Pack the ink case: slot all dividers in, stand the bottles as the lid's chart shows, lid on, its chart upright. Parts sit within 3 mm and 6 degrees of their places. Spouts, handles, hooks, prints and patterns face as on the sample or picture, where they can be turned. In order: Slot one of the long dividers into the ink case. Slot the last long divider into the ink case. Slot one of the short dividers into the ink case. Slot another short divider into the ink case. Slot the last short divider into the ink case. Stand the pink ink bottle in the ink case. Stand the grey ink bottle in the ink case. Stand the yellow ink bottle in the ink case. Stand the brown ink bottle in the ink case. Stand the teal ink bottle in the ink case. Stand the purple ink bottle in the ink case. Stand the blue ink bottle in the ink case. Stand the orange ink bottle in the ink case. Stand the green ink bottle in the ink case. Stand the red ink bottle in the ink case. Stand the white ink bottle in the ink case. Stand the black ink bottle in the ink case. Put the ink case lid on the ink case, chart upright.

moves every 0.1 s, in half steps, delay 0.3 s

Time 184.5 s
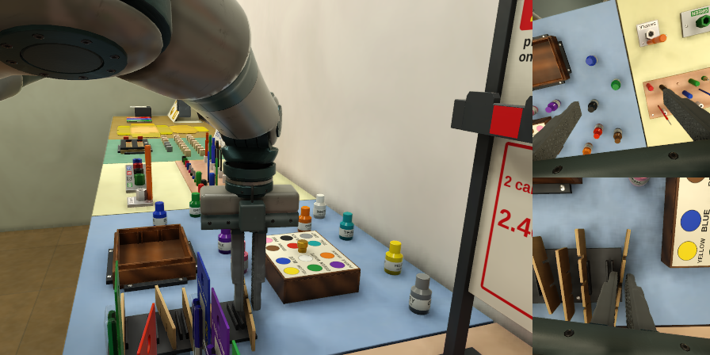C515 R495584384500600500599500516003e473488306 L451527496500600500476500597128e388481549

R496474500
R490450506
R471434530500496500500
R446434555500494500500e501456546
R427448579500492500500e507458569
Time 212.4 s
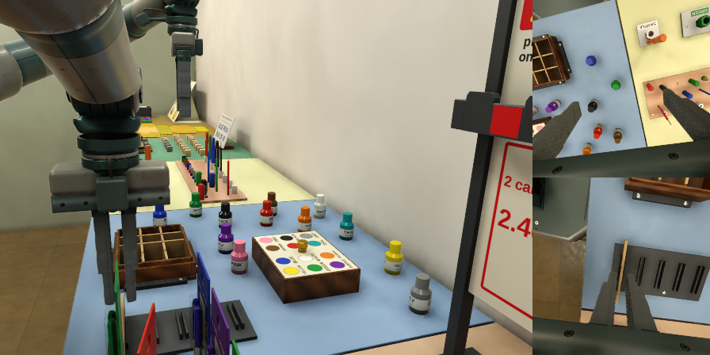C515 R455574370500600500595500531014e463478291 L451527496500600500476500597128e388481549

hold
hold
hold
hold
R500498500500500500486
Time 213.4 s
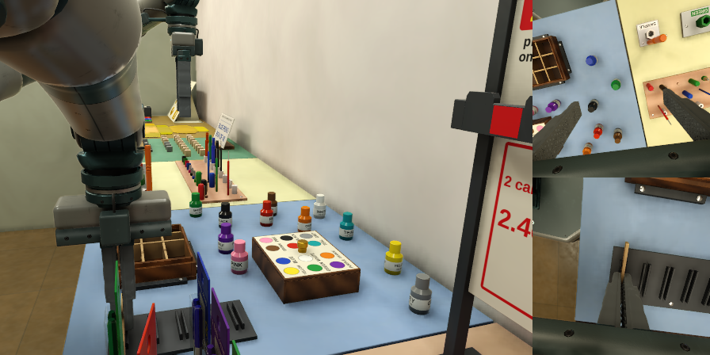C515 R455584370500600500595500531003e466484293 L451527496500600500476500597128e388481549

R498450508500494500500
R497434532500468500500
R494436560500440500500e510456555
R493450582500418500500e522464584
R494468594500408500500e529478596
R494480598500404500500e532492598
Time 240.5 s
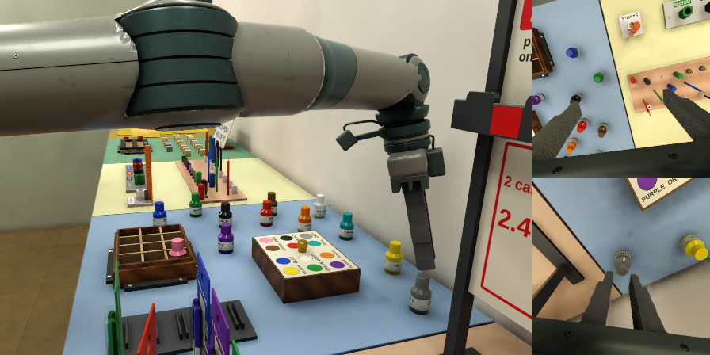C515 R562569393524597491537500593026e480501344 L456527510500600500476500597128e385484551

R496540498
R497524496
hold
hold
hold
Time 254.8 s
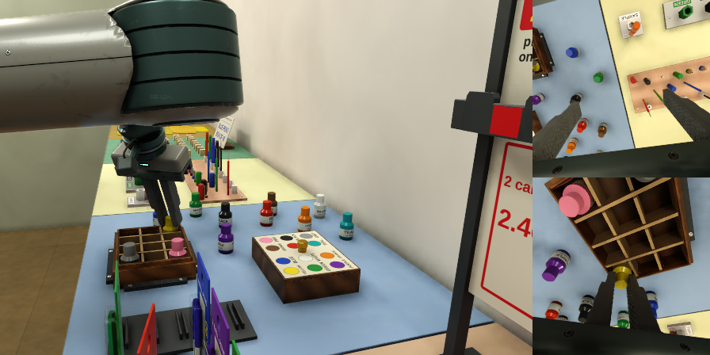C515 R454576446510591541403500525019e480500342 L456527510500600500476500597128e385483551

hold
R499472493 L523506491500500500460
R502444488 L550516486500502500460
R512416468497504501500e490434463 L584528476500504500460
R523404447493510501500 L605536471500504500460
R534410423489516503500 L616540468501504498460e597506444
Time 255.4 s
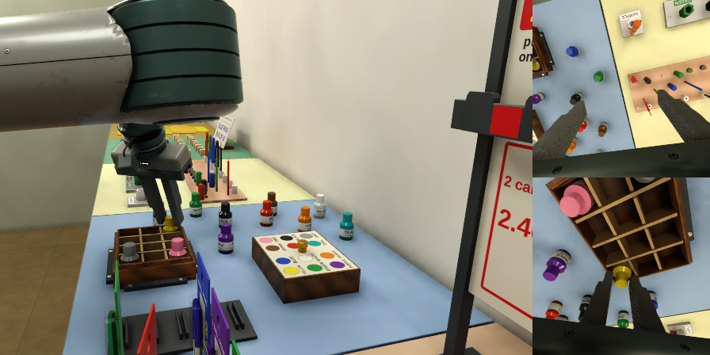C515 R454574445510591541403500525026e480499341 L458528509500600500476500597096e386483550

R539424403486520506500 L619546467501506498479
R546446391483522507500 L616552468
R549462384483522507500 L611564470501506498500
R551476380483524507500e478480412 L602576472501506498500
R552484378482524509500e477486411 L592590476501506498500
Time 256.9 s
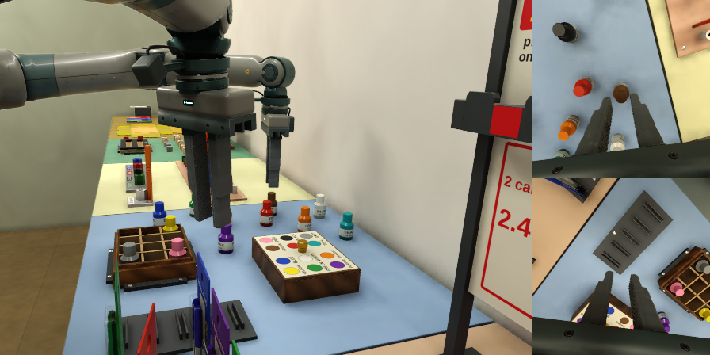C515 R484551380505600507424499564026e465481293 L505570498500600500485500599029e425501526

R522496446
hold
hold
hold
R499498502500500500500
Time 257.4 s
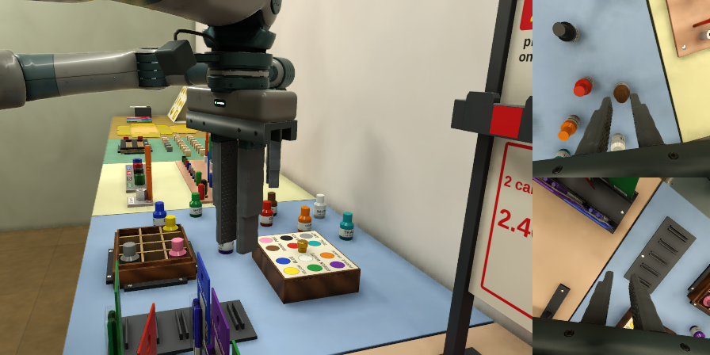C515 R492550361500600500431500572026e460484282 L505570497500600500485500599029e425501527

hold
hold
hold
L497498501
R496498503 L496498503
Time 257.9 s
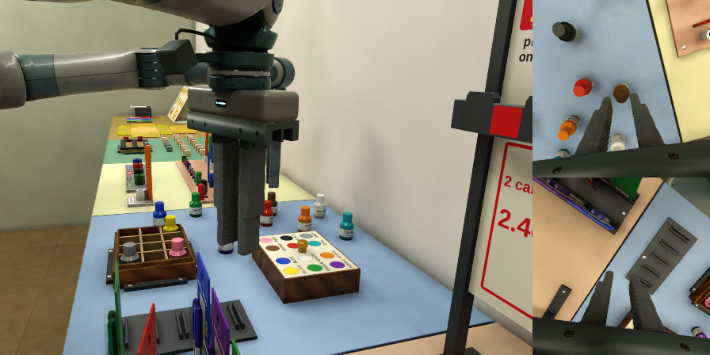C515 R493550360500600500431500572026e460484282 L505570497500600500485500599029e425501527

hold
L496498503
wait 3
L498518499
L496538498
L496548498
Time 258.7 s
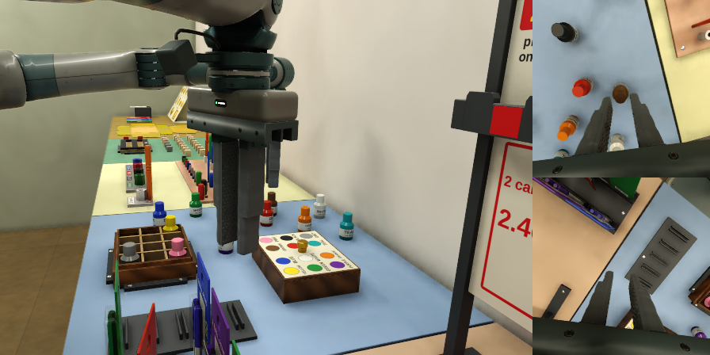C515 R492550361500600500431500572026e460484282 L505570498500600500485500599029e424501527

L498540499
L498524499
L498510499
hold
hold
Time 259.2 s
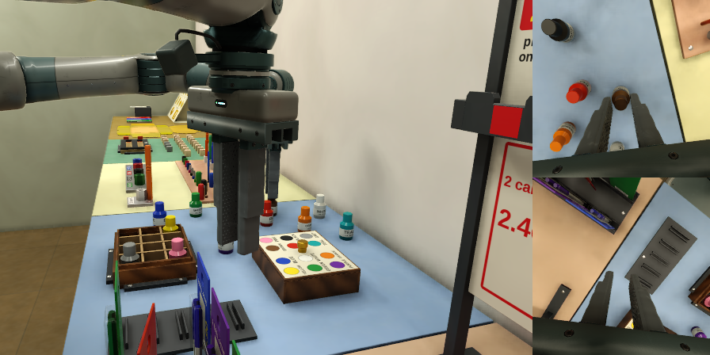C515 R493550361500600500431500572026e460484282 L505577498500600500485500599029e425505527

hold
L497498501500500500471
hold
hold
L498498499
L498482499
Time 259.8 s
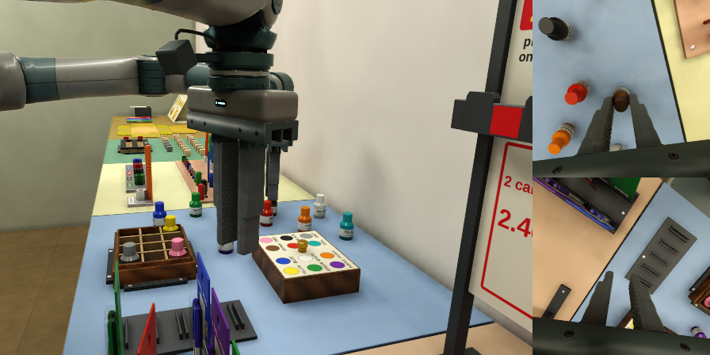C515 R492550361500600500431500572026e460484282 L505578498500600500485500599019e425506527

L498456499500502500500
L492426489500506500500
L479404471500514500500
L462410444500522500500
L444432417500528500500e494460499
L432460397500530500500
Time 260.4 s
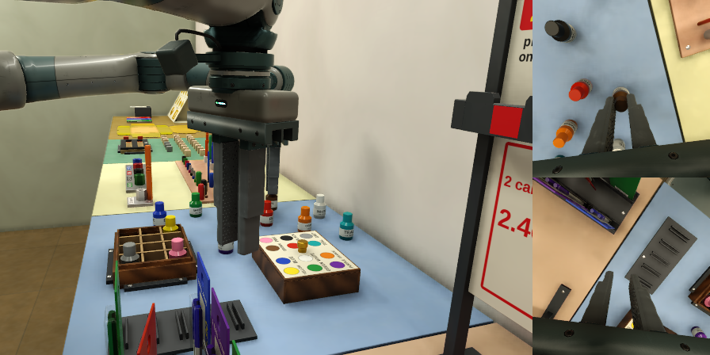C515 R493550361500600500431500572026e460484282 L505572497500600500487500599019e424503527

L426480387499530502500
L423490383499530502500
L424496382499530502500
L424498382497530501500
L422500381497530501500e525492470
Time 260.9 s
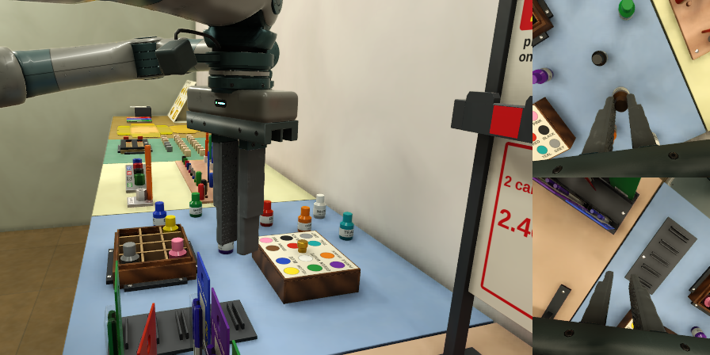C515 R492550361500600500431500572026e460484282 L494559480501600501506499600019e423495527

L422500382497532501500
L422500381499532502500
R497498501 L423500383499530502500
L424500382499530502500
L430504391499526502500
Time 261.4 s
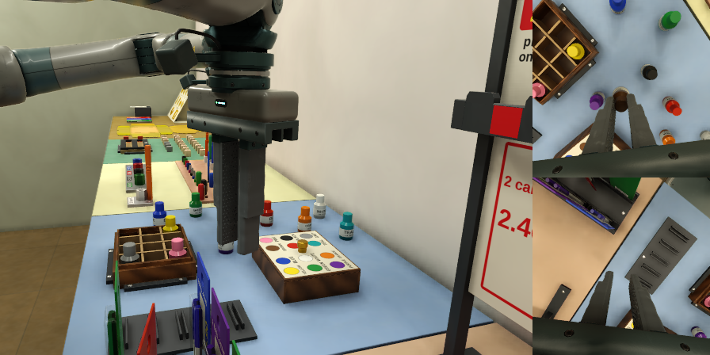C515 R492550361500600500431500572026e460484282 L478559455501600500528499596019e426493523

L440510408499520502500e536500444
L455510436e525498457
L473506466
hold
hold
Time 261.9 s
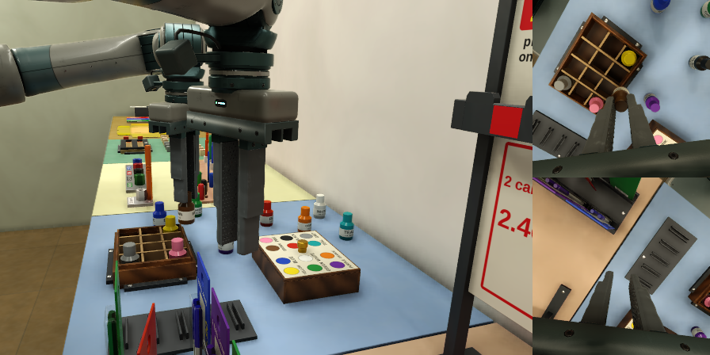C515 R492550361500600500431500572026e460484282 L463560431500600501547499588019e435491510

hold
hold
L499524502
L497548501
L497566501
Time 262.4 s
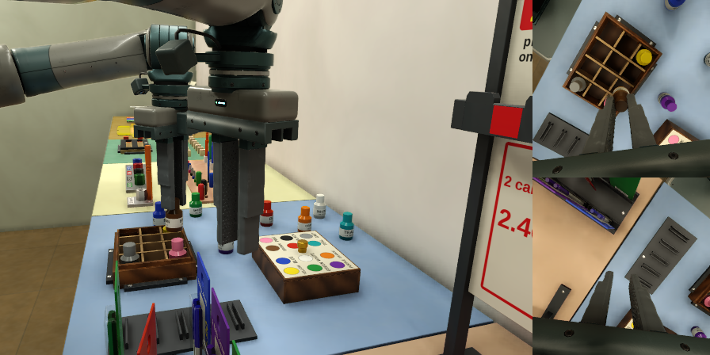C515 R492550361500600500431500572026e460484282 L460561426500600500549500587019e436491508

L497566501
L499556502
L497544501
L497526501
hold
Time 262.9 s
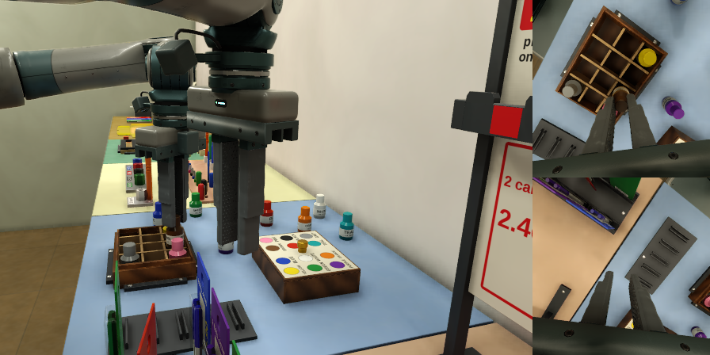C515 R493550361500600500431500572026e460484282 L460570426499600500549500587019e437497508

hold
hold
L499500502500502500510
L499500502500502500507
hold
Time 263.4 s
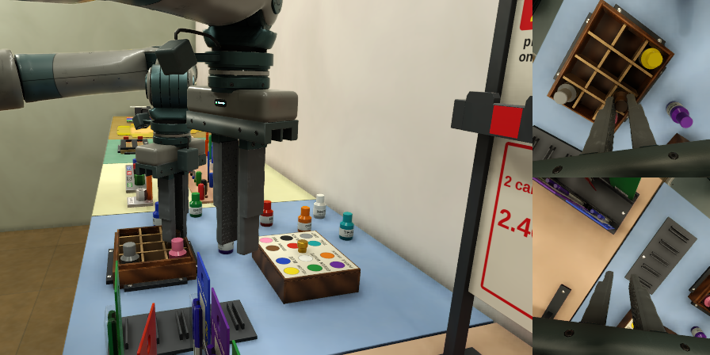C515 R492550361500600500431500572026e460484282 L460576426500600500549500587019e438501508

hold
L497482501
L497454501
L521440511499496497500
L564452529497490494500e488476514
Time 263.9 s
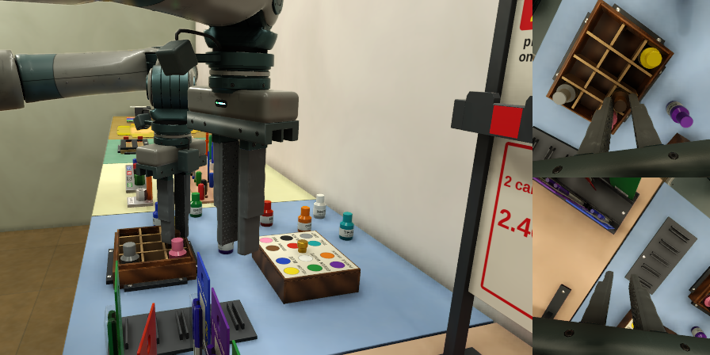C515 R493550361500600500431500572026e460484282 L460576426500600500550500587026e438501508

L602476547495484493500e488492519
L623490558496480491500
L630496559495478488500
L630496559496478487500
L631496557496476487500
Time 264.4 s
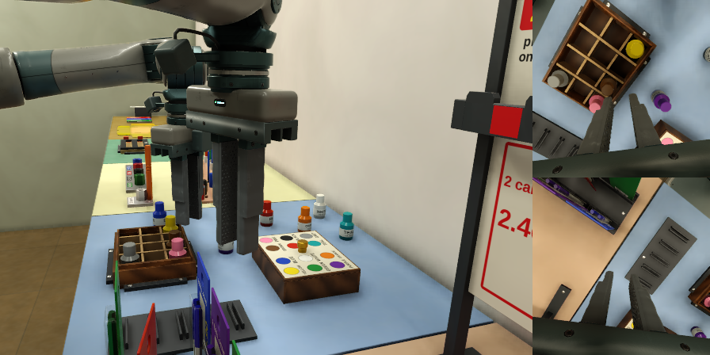C515 R492550361500600500431500572026e460484282 L469568430502600499546500589026e436496510

L630498559496476487500
L631500557498476487500
L631500557498478486500
L631498557498478486500
L631498557499478484500
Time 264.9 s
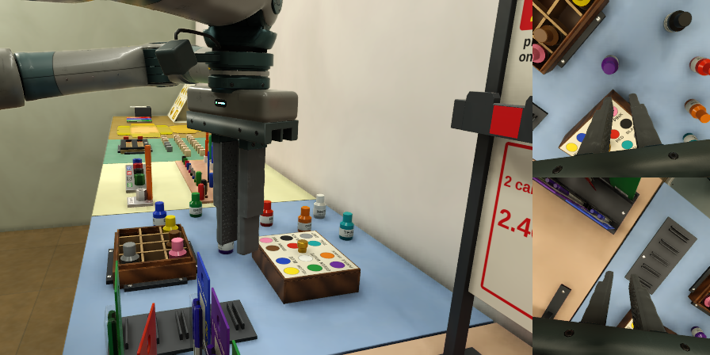C515 R492550361500600500431500572026e460484282 L497567442510599496530501595026e436499510

L630500559499476484500
L631502557499476484500
L621506554500480487500
L605510546501486489500
L574510532500492491500
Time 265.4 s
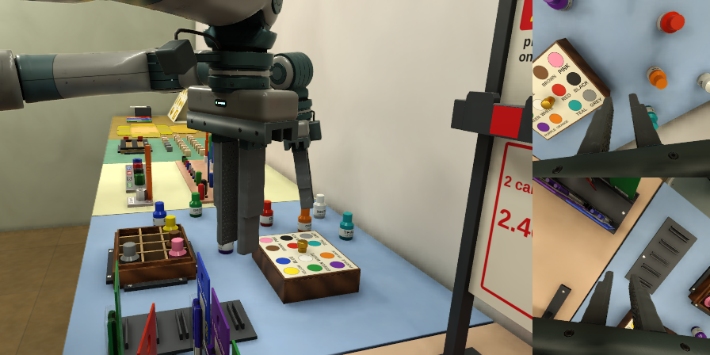C515 R492550361500600500431500572026e460484282 L526568454519598497514500599026e441502503

L541506517
L514502507500498496500
hold
hold
hold
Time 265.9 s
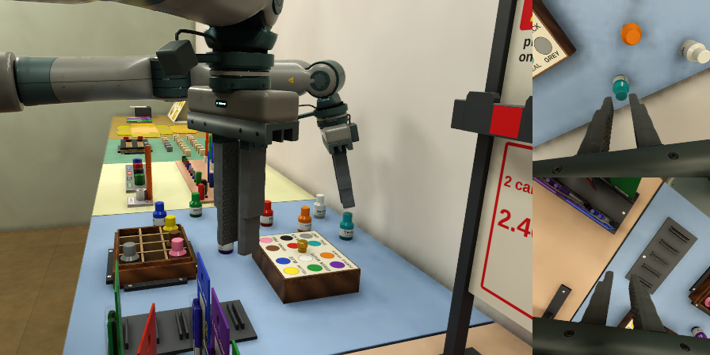C515 R493550361500600500431500572026e460484282 L546570463525597498504501600026e447506489

L496518498500500500503
L495536497
L495546497
L496540500
L495524502
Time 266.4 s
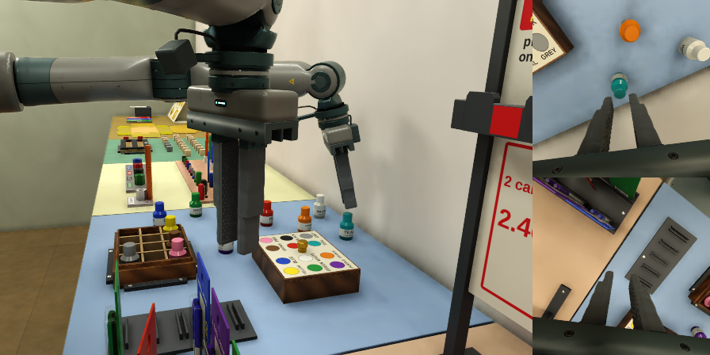C515 R492550361500600500431500572026e460484282 L547570463526597499503500600027e447506488

hold
hold
hold
hold
L497498501500498500471
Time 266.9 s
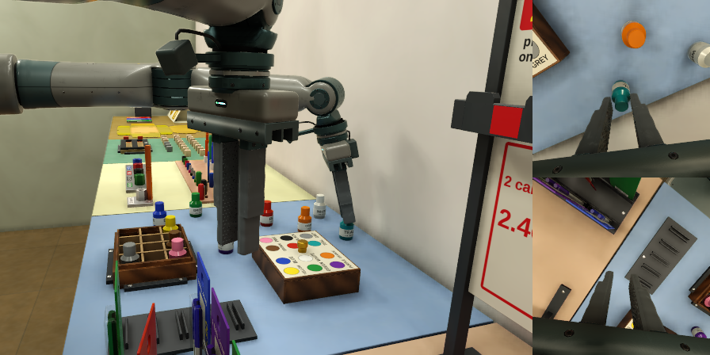C515 R493550361500600500431500572026e460484282 L546578463526597499503500600029e447510489

hold
hold
hold
L496494500
L491470500
L482442495500496500500
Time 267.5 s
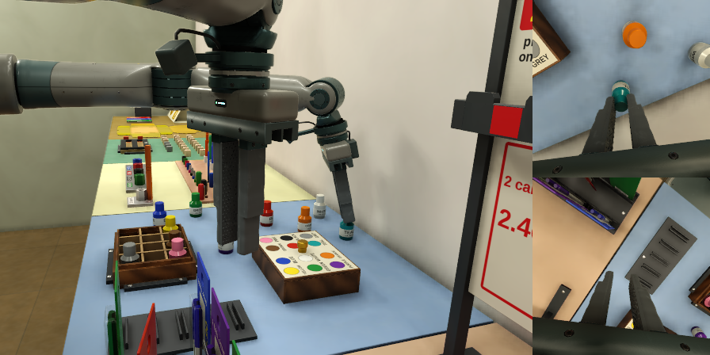C515 R492550361500600500431500572026e460484282 L546578462526597499502500600019e447510488

L456420486500484500500
L423416471500468500500
L396428462500456500500e470436557
L379444455499446502500
L371460453499442502500
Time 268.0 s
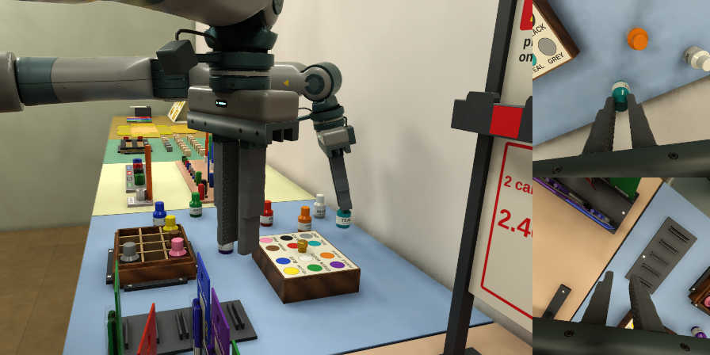C515 R493550361500600500431500572026e460484282 L542569461526597501497500600019e446506491

L368472449499440502500
L367480449499440502500
L365484448498440504500
L364488449498440504500
L364490449499440502500
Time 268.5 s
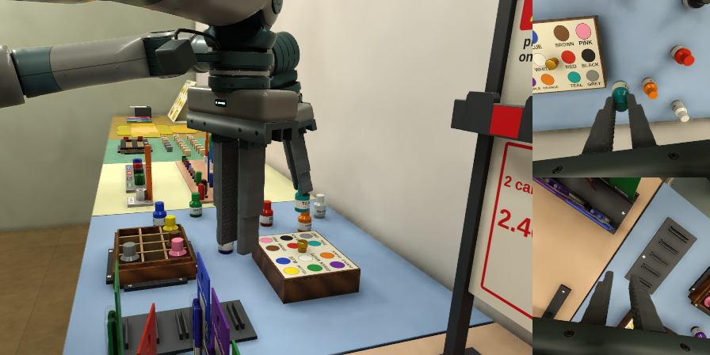C515 R492550361500600500431500572026e460484282 L517558451525596511458500591019e439493502

L365494448499440502500
L367496448499440502500
L365498448499440502500e509478469
L365500448501440503500e511476461
L365500448501440503500
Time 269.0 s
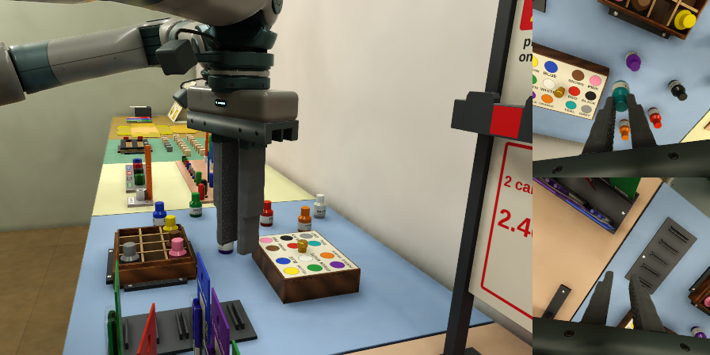C515 R492550361500600500431500572026e460484282 L489556440518596520423501564019e438487502

L365500448498440504500
L365502448498440504500
L368508449499444502500
L387518457499458502500
L410526464499472502500e513502462
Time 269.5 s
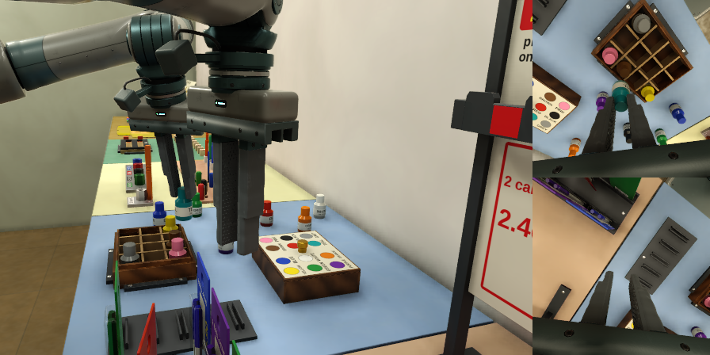C515 R492550361500600500431500572026e460484282 L461556428507597525403501525019e440481495

L445522480
L472514490
hold
hold
hold
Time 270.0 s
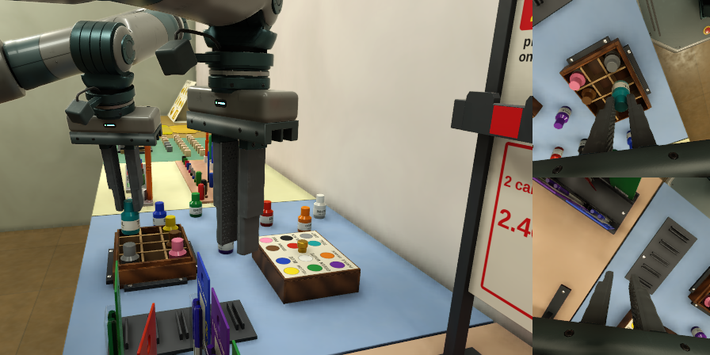C515 R492550361500600500431500572026e460484282 L442560421501597526400500501019e442480487

L497498501
L497512501
L499536502
L499556502
L497566501
L497560501
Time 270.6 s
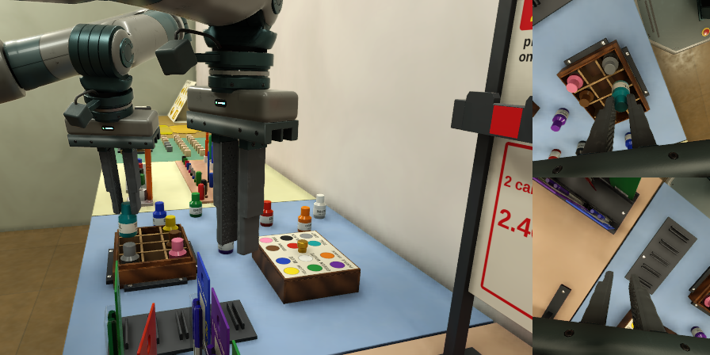C515 R492550361500600500431500572026e460484282 L441562420500597526400500501019e443480486

L497550501
L497534501
hold
L497506501
hold
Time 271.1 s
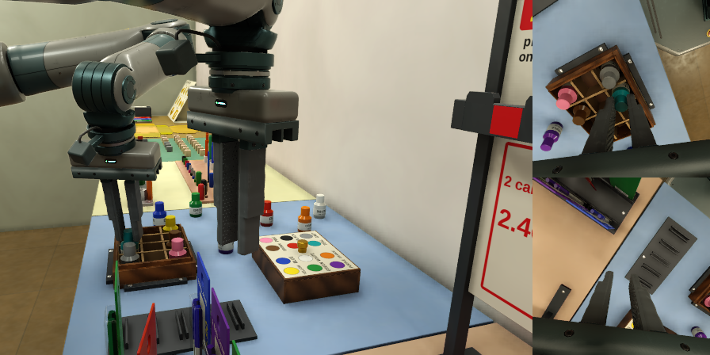C515 R492550361500600500431500572026e460484282 L441575420500597526400500501019e445489485

hold
L499500502500500500510
L499500502500500500507
hold
hold
L497484501
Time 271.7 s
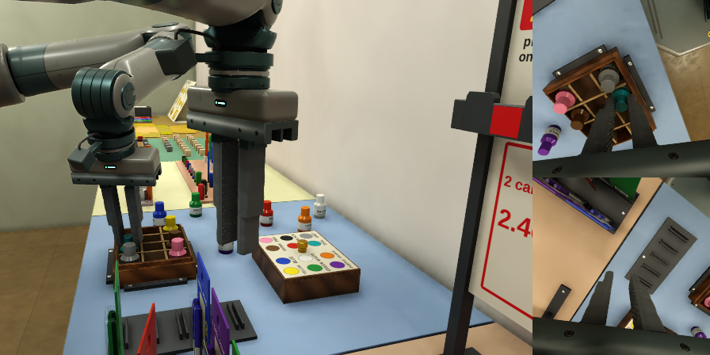C515 R492550361500600500431500572026e460484282 L441576420500597526400500501029e446491485

L497462501
L511442508496502500500
L538436522491506500500
L567450540487510500500e470486575
L590470552482514500500e467506584
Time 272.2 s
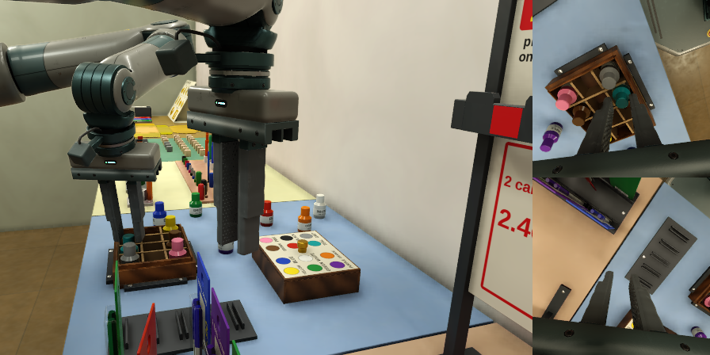C515 R492550361500600500431500572026e460484282 L441573420500597526400500501026e445489485

L603488558481516501500e468524587
L608496561478516502500e469536581
L610500562479516501500
L610506562479516501500
L599514556484514501500
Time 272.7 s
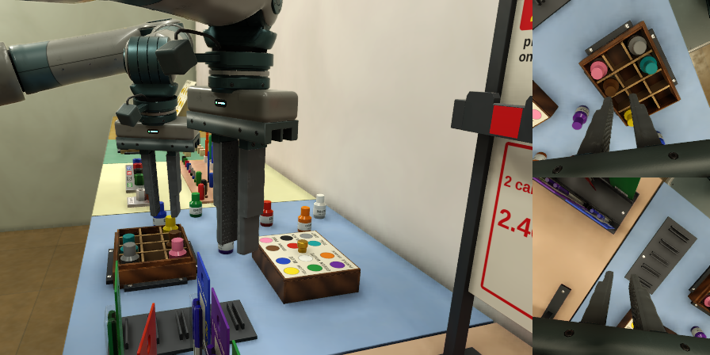C515 R492550361500600500431500572026e460484282 L458565429501599514400499509026e439487500

L580526546487510500500
L552526530491506500500
L526518516
hold
hold
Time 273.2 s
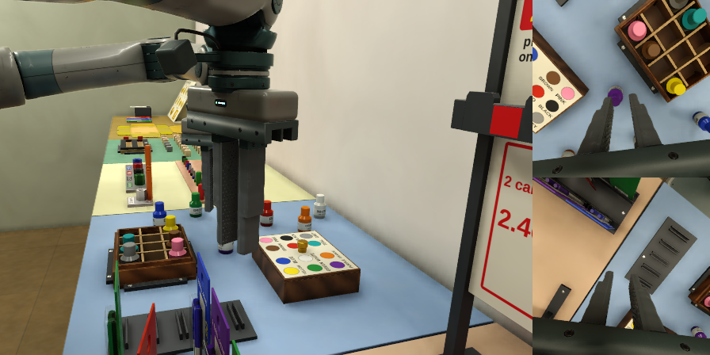C515 R492550361500600500431500572026e460484282 L479568441500600501402499519026e435496512

hold
hold
L496518498500502500503
L497536496
L497546496
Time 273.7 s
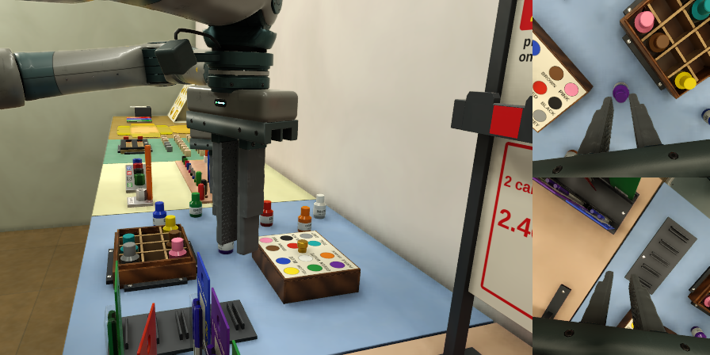C515 R492550361500600500431500572026e460484282 L482570442500600500402500520026e434498513

L498540499
L497526501
hold
hold
hold
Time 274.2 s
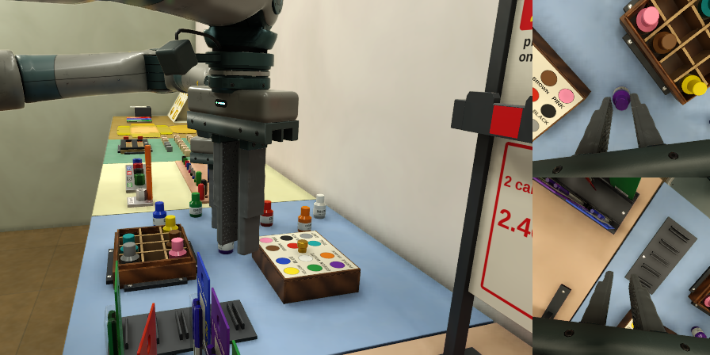C515 R493550361500600500431500572026e460484282 L482577441499600500402500521029e435502512

L497498501500500500471
hold
hold
hold
L497494501
L497470501
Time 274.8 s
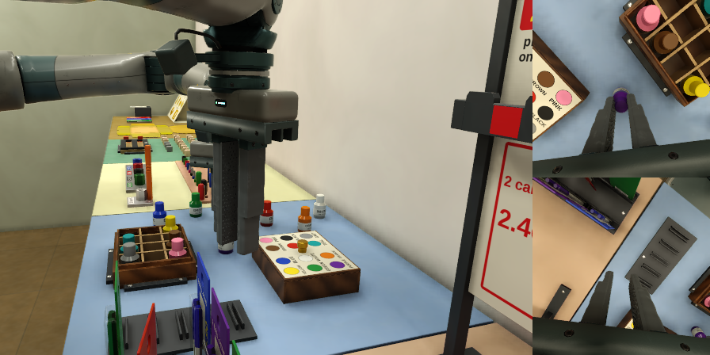C515 R492550361500600500431500572026e460484282 L482578441499600500402500521019e435503512

L491442500
L470414500501504498500e486446509
L443402497500506500500
L412410495500508500500
L388430494499510502500
L374458495499510502500
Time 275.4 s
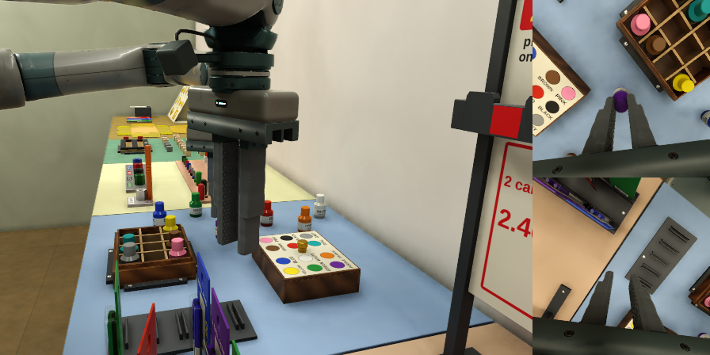C515 R493550361500600500431500572026e460484282 L479568441500600500402500522019e434499513

L366478493499512502500
L361494493501510503500e477484526
L364504492501510503500e483490520
L384518494501508503500e489498517
L411528494499506502500e495510509
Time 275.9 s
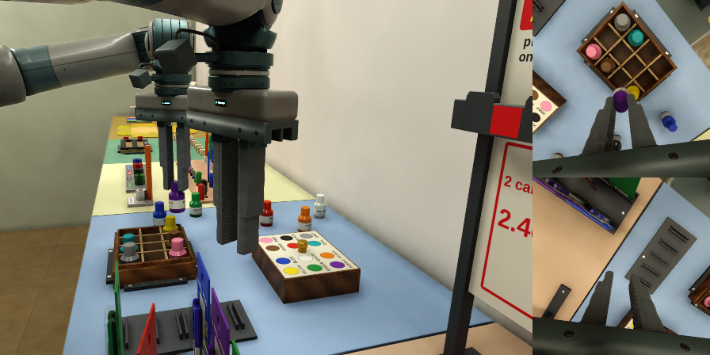C515 R492550361500600500431500572026e460484282 L455557440501600500404501529019e428489520

L445526496
hold
hold
hold
hold
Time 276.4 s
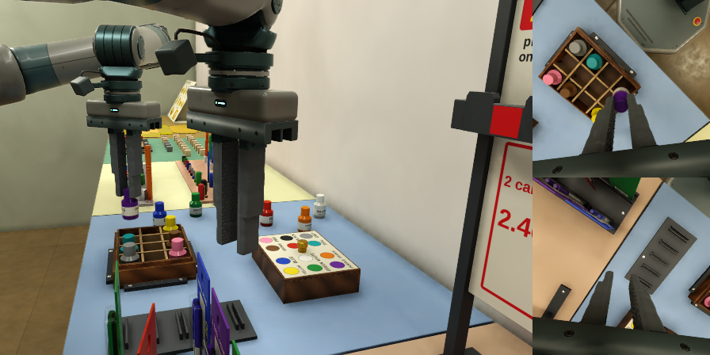C515 R492550361500600500431500572026e460484282 L435561438500600500406500534019e425488522

L497522501500502500500
L497548501
L496566500
L496566500
L497556501
L497544501
